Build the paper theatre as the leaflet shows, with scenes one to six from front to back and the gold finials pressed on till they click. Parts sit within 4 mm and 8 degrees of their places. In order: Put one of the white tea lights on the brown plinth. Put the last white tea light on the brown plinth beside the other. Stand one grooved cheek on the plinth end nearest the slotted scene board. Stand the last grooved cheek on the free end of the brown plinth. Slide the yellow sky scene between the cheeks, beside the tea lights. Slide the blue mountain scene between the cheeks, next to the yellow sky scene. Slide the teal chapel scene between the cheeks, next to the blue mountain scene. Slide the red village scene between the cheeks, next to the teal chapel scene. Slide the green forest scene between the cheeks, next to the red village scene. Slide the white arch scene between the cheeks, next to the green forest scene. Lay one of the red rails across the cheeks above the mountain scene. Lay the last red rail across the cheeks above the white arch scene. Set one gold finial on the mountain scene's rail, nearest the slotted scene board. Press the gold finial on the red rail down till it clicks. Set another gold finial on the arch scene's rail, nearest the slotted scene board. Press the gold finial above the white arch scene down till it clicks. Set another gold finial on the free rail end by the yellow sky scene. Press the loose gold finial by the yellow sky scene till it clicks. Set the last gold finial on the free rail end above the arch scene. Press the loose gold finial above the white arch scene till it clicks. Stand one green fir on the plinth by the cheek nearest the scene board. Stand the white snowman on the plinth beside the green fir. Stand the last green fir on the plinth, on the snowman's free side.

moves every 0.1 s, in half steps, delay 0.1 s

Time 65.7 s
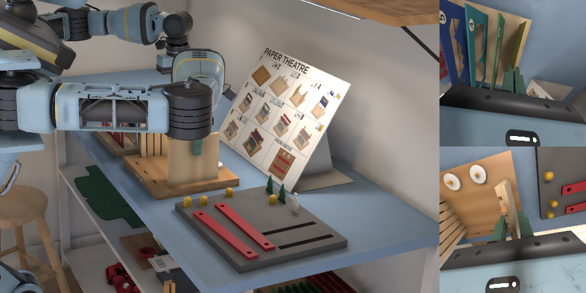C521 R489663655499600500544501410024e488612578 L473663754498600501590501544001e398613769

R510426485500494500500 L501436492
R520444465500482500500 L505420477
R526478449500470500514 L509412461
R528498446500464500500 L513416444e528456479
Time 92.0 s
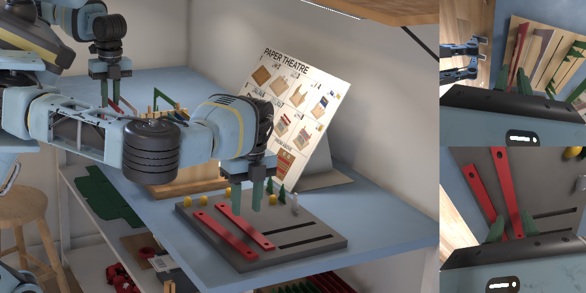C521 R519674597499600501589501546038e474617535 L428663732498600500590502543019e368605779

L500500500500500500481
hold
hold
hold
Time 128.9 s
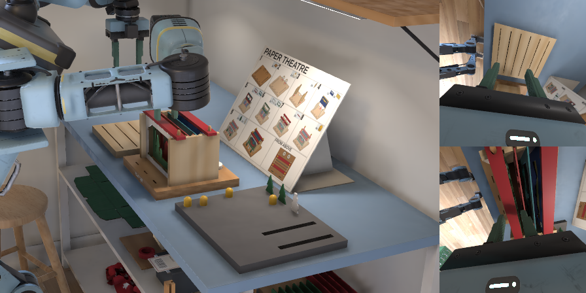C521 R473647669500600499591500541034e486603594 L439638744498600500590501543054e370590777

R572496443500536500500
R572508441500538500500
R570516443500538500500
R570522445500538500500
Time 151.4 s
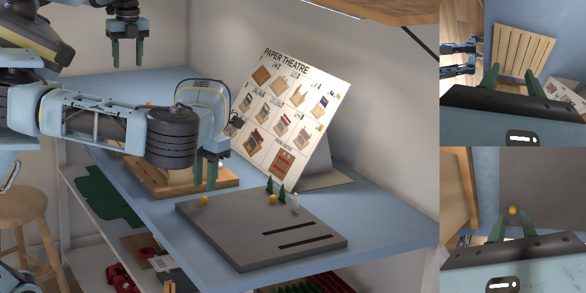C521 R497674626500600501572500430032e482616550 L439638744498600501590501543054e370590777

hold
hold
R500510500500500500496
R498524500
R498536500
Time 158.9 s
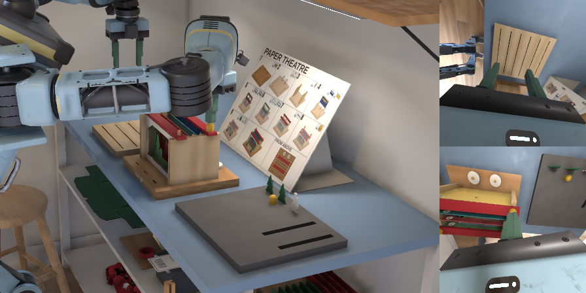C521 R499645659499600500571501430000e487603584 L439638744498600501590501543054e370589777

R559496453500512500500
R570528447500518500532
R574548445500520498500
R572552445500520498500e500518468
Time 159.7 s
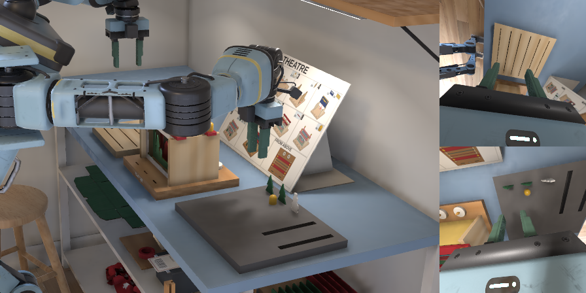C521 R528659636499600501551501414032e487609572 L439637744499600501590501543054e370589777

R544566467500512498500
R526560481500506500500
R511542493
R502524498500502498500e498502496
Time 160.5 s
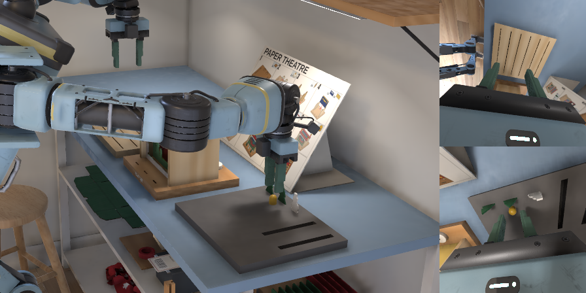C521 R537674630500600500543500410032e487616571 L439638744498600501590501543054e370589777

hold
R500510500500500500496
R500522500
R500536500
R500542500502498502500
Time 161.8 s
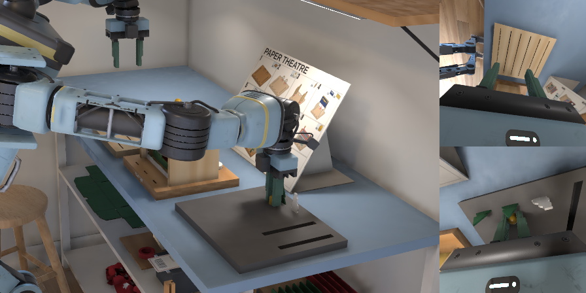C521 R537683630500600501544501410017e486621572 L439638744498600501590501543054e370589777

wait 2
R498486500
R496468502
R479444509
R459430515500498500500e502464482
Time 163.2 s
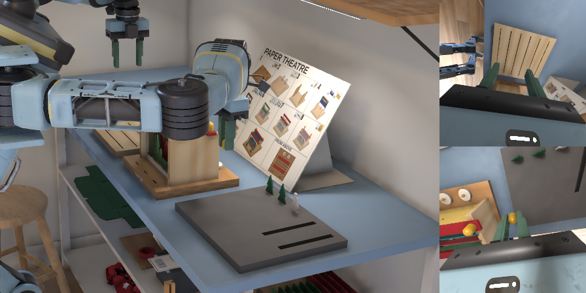C521 R506653641500600501548500412017e486607567 L439638744498600501590501543054e370589777

R415448530500496502500
R417456532500496500500
R429490527
R450512520
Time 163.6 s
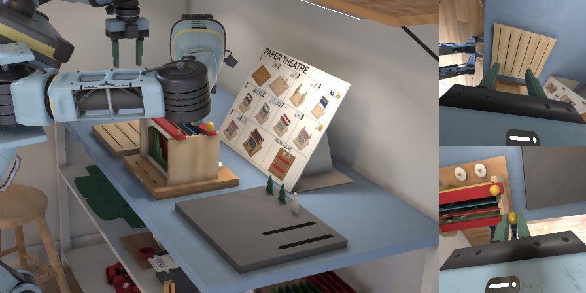C521 R488642648500600500551500414017e486601572 L439638744498600501590501543054e370589777

R475522509
R492518503
R498512500
hold
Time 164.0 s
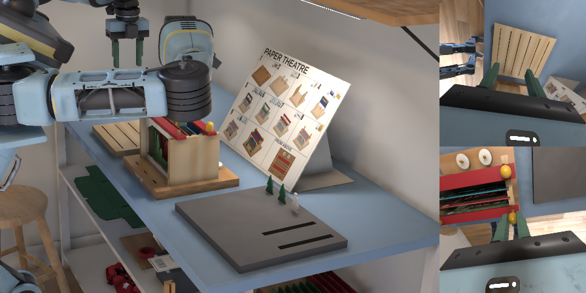C521 R481645651500600500551500414017e487602575 L439638744498600501590501543054e370589777

hold
hold
R502506500
R500512500500498500500
R500518500
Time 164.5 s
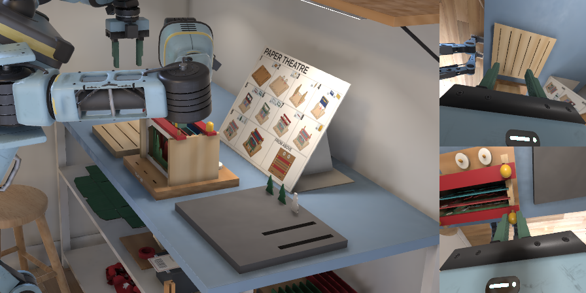C521 R481646651500600500551500414017e487603575 L439638744498600501590501543054e370589777

R500518500
R500516500
R500512500
R500506500
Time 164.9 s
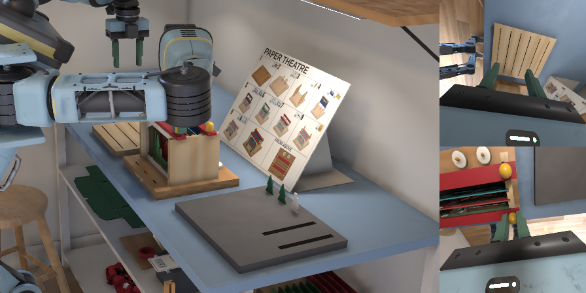C521 R481650651500600500552500414017e487605575 L439638744498600501590501543054e370589777

hold
hold
R500500500500500500510
R500500500500500500507
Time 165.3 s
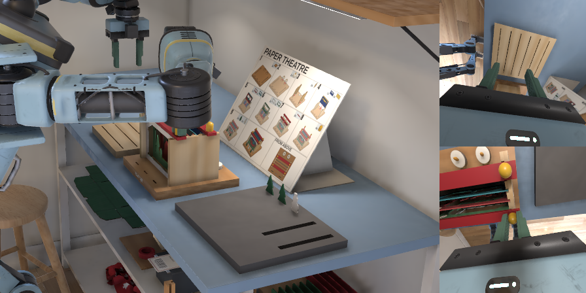C521 R481650651500600500552500414017e487605575 L439638744498600501590501543054e370589777

hold
hold
R500492500
R500478500
R500472500
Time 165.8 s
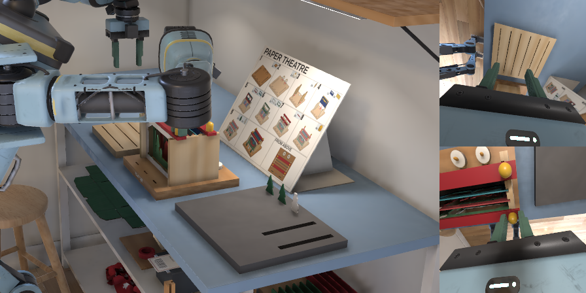C521 R481650651500600500552500414024e487605575 L439638744498600501590501543054e370589777

R500474500
R500482500
hold
R500498500
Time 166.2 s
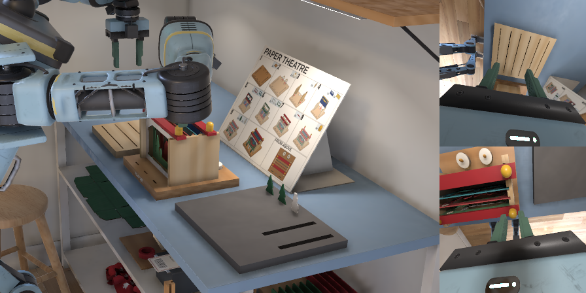C521 R481645651500600500552500414024e487602575 L439638744498600501590501543054e370589777

R500500500500500500476
hold
hold
hold
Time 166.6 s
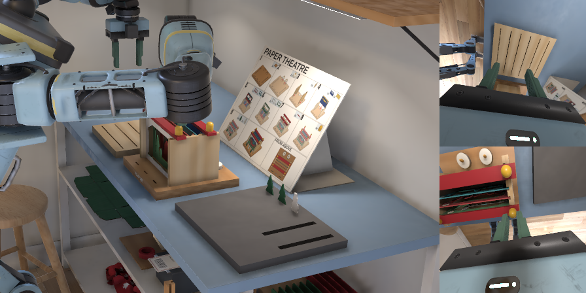C521 R481644651500600500552500414010e487602575 L439638744498600501590501543054e370589777

hold
R500506500
R500512500
R500516500
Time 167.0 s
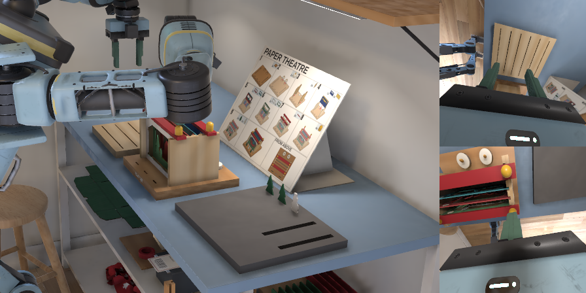C521 R481645651500600500552500414000e487603575 L439638744498600501590501543054e370589777

R500518500e500500498
R500524498e501506494
R500528498e502514496
Re502516498
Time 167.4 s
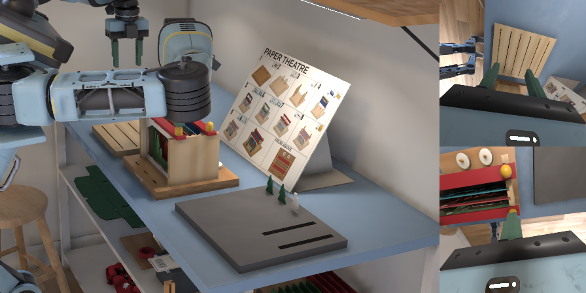C521 R480646651501600501552500414000e487602575 L439638744499600501590501543054e370589777

R500528498498500502500
R500528498
hold
R500526498
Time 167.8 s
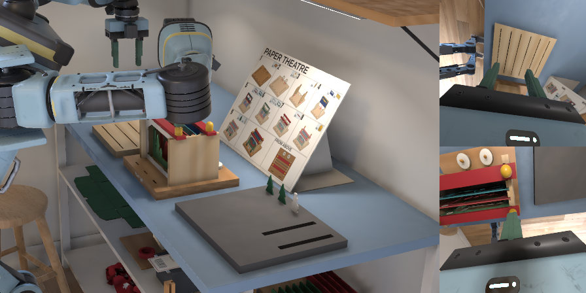C521 R480646651501600501552501414000e487603575 L439637744499600501590501543054e370589777

R500514498
R506500497
R528486497500500500500
R554478494503502496500
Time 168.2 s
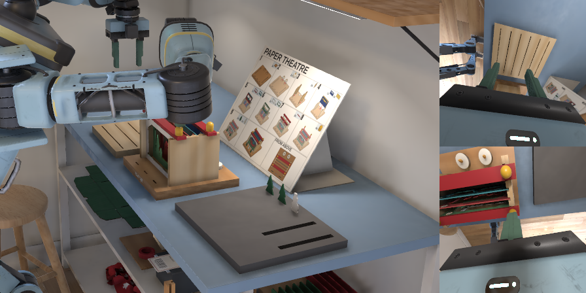C521 R482645651500600500552500414000e487603575 L439638744498600501590501543054e370590777

R575500491505504491500
R590532491507504487540e499514474
R594552491508502485500e499522478
R594554491508502485500e497526476
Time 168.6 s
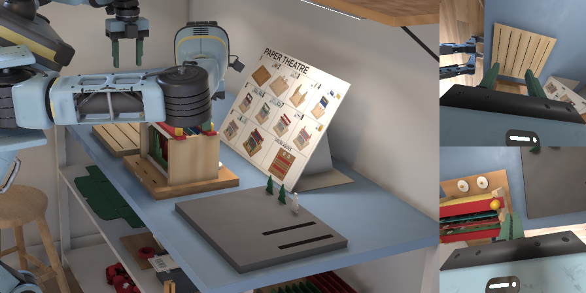C521 R499648649507600505550500413010e487603571 L439638744498600501590501543054e370590777

R592554491510504485500e498526482
R592554493510504483500
R590558491508504485500
R590552493508504485500
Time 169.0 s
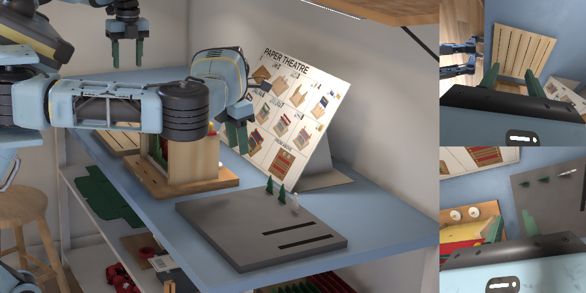C521 R519659647518598511547501412040e486609568 L439638744498600501590501543054e370589777

R578548493507502487500
R562538495505502491500
R540524497
R522512499
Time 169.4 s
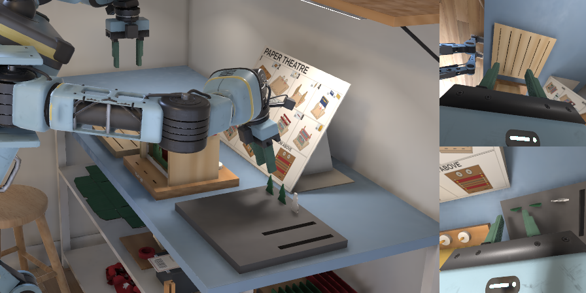C521 R534669645526596514546501411040e486615568 L439638744498600501590501543054e370589777

R510506499
hold
hold
hold
R500514500500500500497
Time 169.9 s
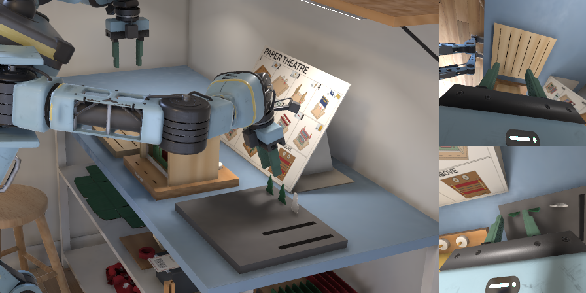C521 R536670645526595514546501411040e486616569 L439638744498600501590501543054e370589777

R500528500500498500497
R498546500e500514502
R500552500
R500540500
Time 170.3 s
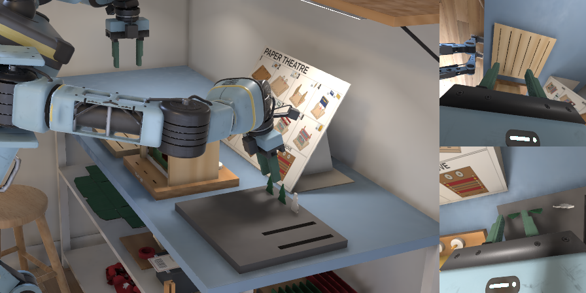C521 R536676645526595515546501411037e486618569 L439638744498600501590501543054e370589777

R500522500
R498510500
hold
R500500500
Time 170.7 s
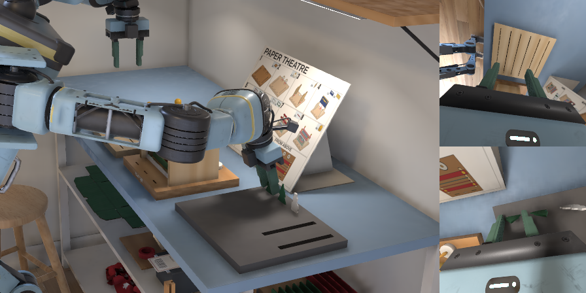C521 R536682645526595515546501411037e486621569 L439637744498600501590501543054e370589777

R500500500500500500463
hold
hold
hold
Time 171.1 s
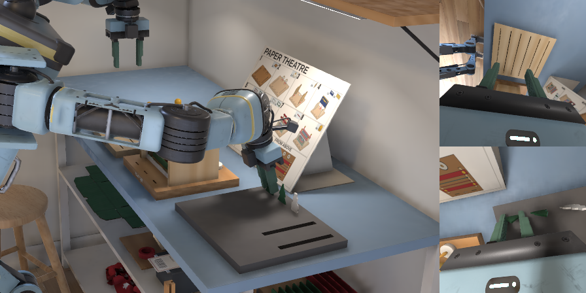C521 R536682645526595515546501411025e486621569 L439638744498600501590501543054e370589777

hold
hold
R500488500
R498474498
R483456494
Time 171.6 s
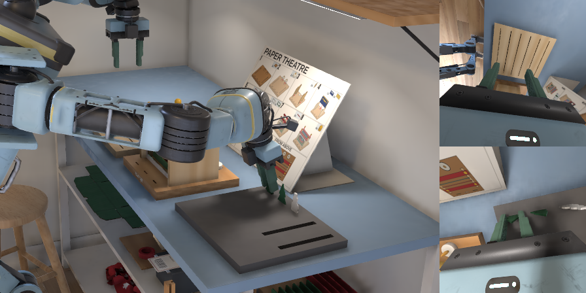C521 R536680645526595515546501411024e486621569 L439638744498600501590501543054e370589777

R464444486
R435452478e495470454
R412470470
R399484466
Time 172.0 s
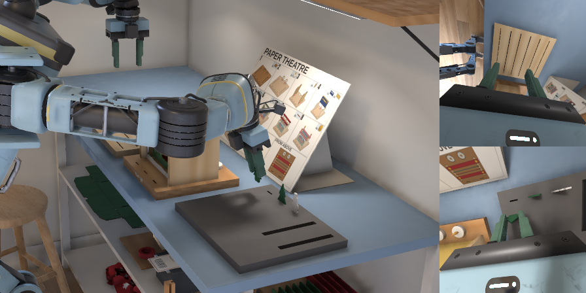C521 R525670641526595515546501411024e485616563 L439638744498600500590501543054e370589777

R397492464500502502500
R395496466
R396496468e485496461
R394496476e489496477
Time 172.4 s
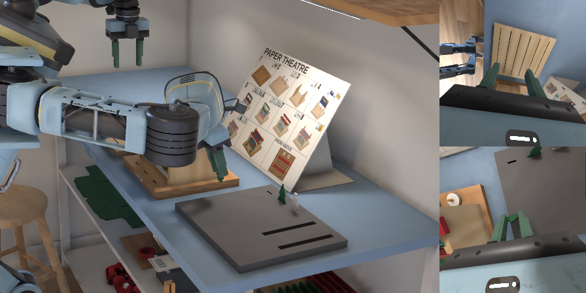C521 R503668634526595515546501411024e482615550 L439638744498600500590501543054e370589777

R392496489e497496494
R394498509498502500500
R396498526
R405498548
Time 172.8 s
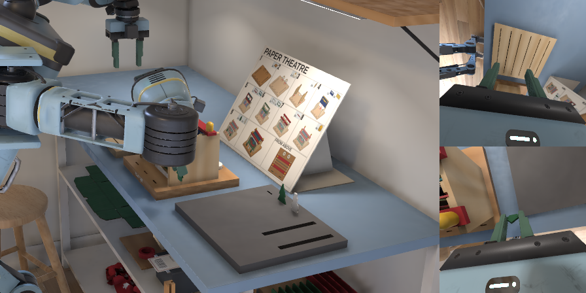C521 R480667633527595513545500411024e481614549 L439638744498600501590501543054e370589777

R415502564500500502500
R427502581e521504622
R438500590
R449500595500502500500
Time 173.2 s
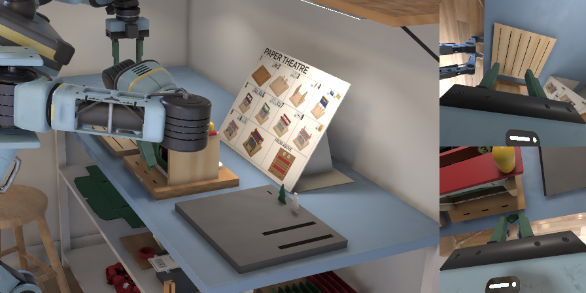C521 R463667648527596513545500411024e487616571 L439637744498600501590501543054e370589777

R453504598
R457508600e481506615
R463514597e476506602
R480526583e477514575
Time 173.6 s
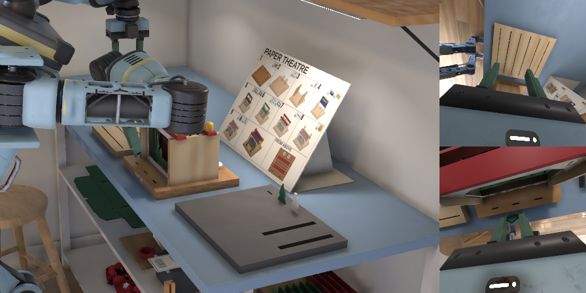C521 R453669670527596512544499410024e485618598 L439638744498600501590501543054e370589777

R497538563e481520547
R506534536
R510520513
R506510501
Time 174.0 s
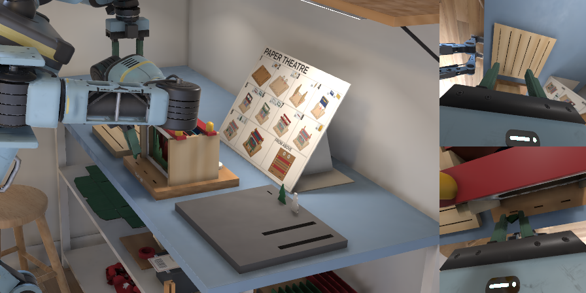C521 R452675681527596513544500410024e481621611 L439638744498600501590501543054e370589777

hold
hold
R500500500
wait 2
R502508500498500502500
R502514500498500504500
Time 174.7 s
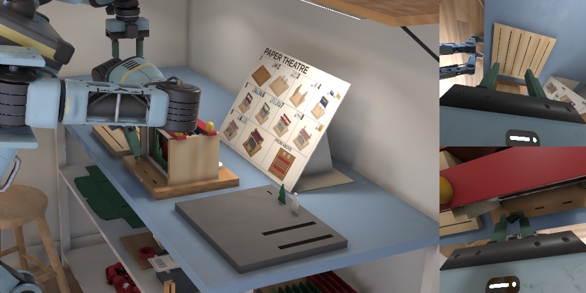C521 R452676681527596513544500410024e481622610 L439638744498600501590501543054e370589777

R502514500
R502508500
R502504500
R504502502
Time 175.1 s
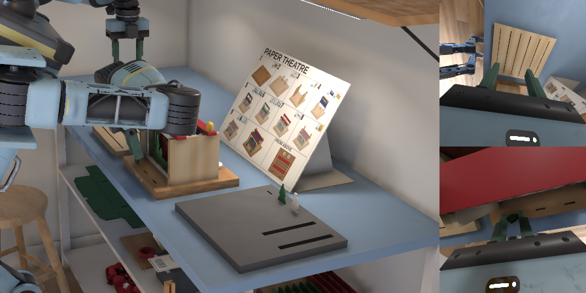C521 R453678681525596512544500410024e481623610 L439638744498600501590501543054e370589777

hold
R504504502
R502506502
R500508500
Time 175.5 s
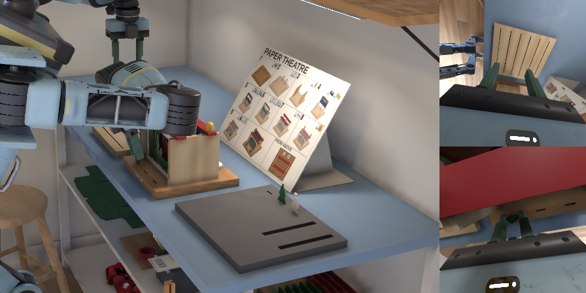C521 R453679682525596512544500410024e481623610 L439638744498600501590501543054e370589777

R500506500500500500500
hold
hold
R500504500
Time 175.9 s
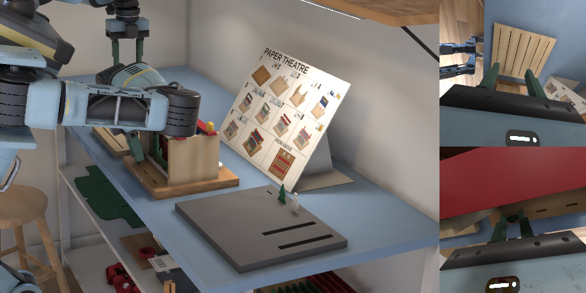C521 R453680682524596512544500410024e481624610 L439638744498600501590501543054e370589777

R500508500
R498508498
R498506498
hold
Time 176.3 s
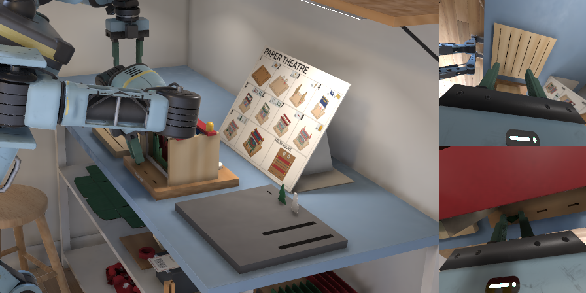C521 R453681682525596512544500410024e480625610 L439638744498600501590501543054e370589777

hold
R500500500498500500510
R500500500498500500509
hold
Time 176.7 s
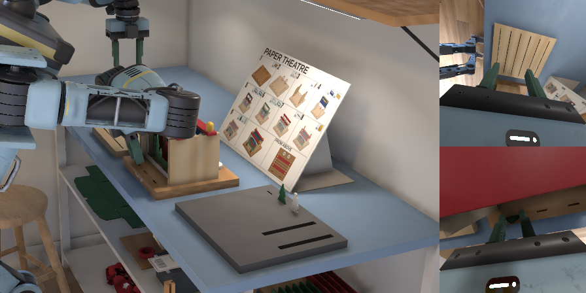C521 R453681681525596512544500410033e480625610 L439638744498600501590501543054e370589777

hold
hold
hold
hold
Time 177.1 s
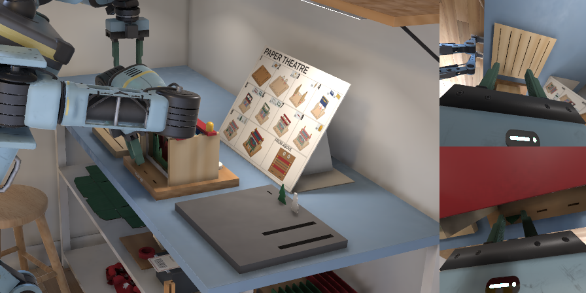C521 R453681681525596512544499410033e480625610 L439638744498600501590501543054e370589777

hold
R491488495
R482472488
R475452473
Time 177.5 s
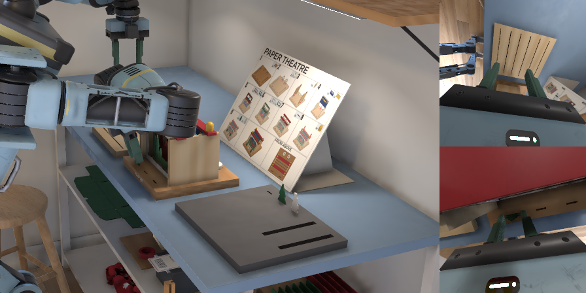C521 R452680681525596511544499410033e480625610 L439638744498600501590501543054e370589777

R474440455500500500507e514468480
R496446432e522464451
R524464413
R545480406500500500500
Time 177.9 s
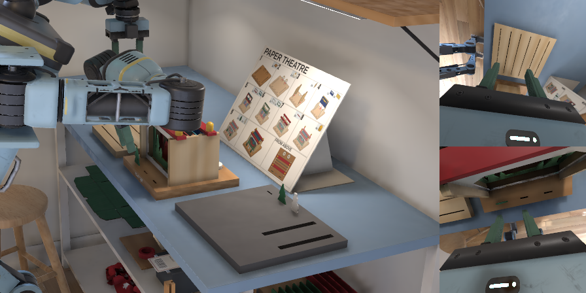C521 R449668669525596512544500410040e483619605 L439638744498600500590501543054e370589777

R553492407
R560498412500500500500
R565500416e499492373
R571502421e489488376
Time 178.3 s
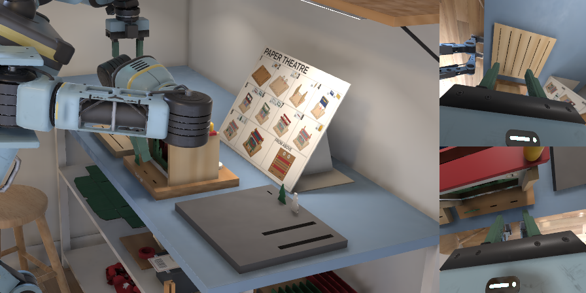C521 R461667649525596513544500410040e487617579 L439638744498600500590501543054e370589777

R578502426e480490384
R583502434500500498500e475494392
R588502441e471494409
R595502450e473494425
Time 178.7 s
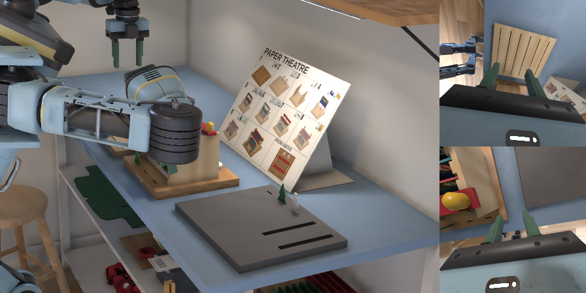C521 R478667633525596513545501410040e483615554 L439638744498600500590501543054e370589777

R600500458e477492446
R601502468500498500500
R602500476
R605500484500500498500
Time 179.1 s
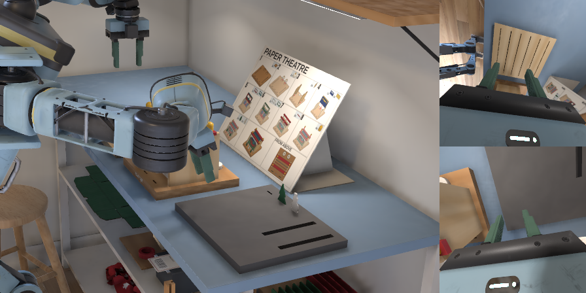C521 R500667625525596514545501411040e478614541 L439638744498600501590501543054e370589777

R605500489
R606500493
R606500493e513496529
R606502493e516492536
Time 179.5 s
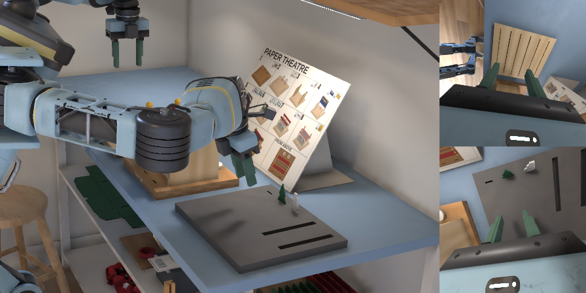C521 R523667622525596514545501411040e479615543 L439637744498600501590501543054e370589777

R604502494
R592508495500498498500
R574514497
R544518499
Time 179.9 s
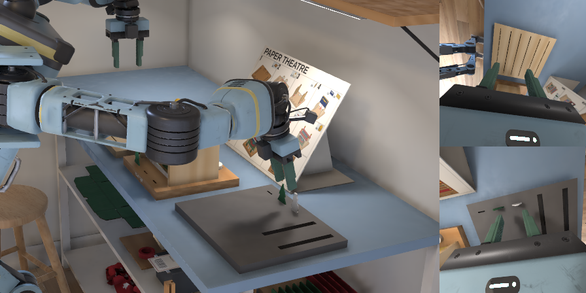C521 R545668621526596514546501411040e482614551 L439638744498600501590501543054e370589777

R518516502
hold
R500504500
R500502500
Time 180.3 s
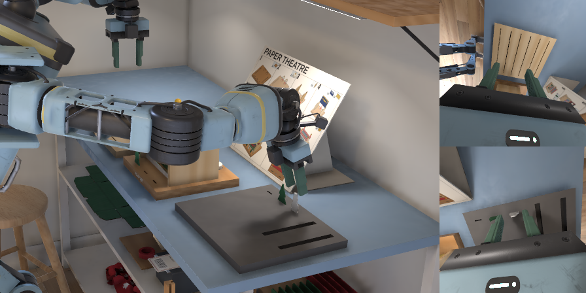C521 R549670621526595514546501411040e483616555 L439638744498600501590501543054e370589777

hold
hold
R500512500500500500497
R500528500
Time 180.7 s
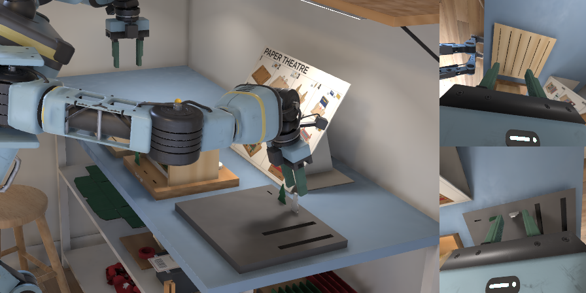C521 R549671621526595514546501411040e483616555 L439638744498600501590501543054e370589777

R500546500
R500552500
R498542500
R500522500
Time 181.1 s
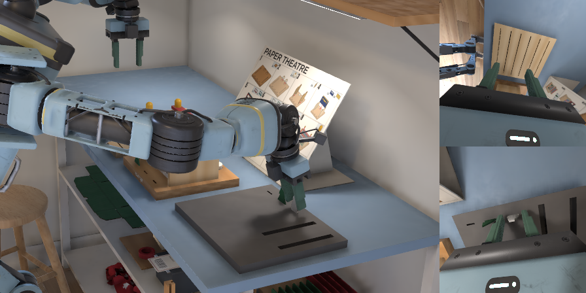C521 R549680620526595514546501411037e483620556 L439638744498600501590501543054e370589777

R500508500
hold
hold
R500500500500500500463
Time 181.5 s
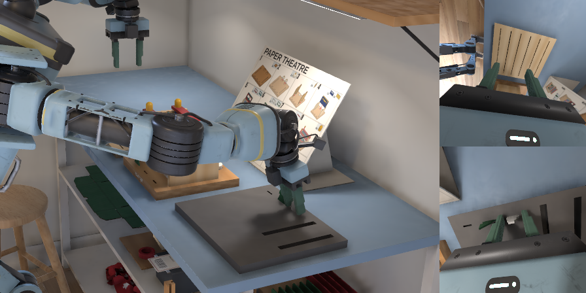C521 R549682621526595514546501411037e483622556 L439638744498600501590501543054e370589777

hold
hold
hold
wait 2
R500490500
